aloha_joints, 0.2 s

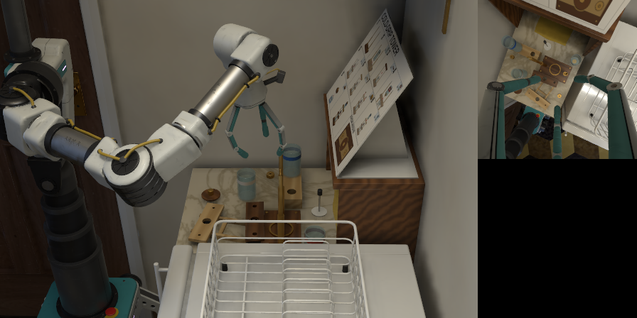R joints 88 39 -60 91 -96 103 -34, 589 -119 327, 17 15 -97, -10 -98 -17, 82, tips 0 -47 200, 41 23 200, -41 23 200. Torso joints 323. Base. Camera 648 -1399 1134, -8 83 -55, 100 6 -4
[1.539, 0.684, -1.054, 1.586, -1.683, 1.806, -0.601, 0.47, 0.000, -0.047, 0.200, 0.041, 0.023, 0.200, -0.041, 0.023, 0.200, 0.323, 0.000, 0.000, 0.000]

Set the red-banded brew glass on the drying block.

[1.711, 0.495, -1.315, 1.393, -1.677, 1.827, -0.864, 0.47, 0.000, -0.047, 0.200, 0.041, 0.024, 0.200, -0.041, 0.024, 0.200, 0.323, 0.000, 0.000, 0.000]
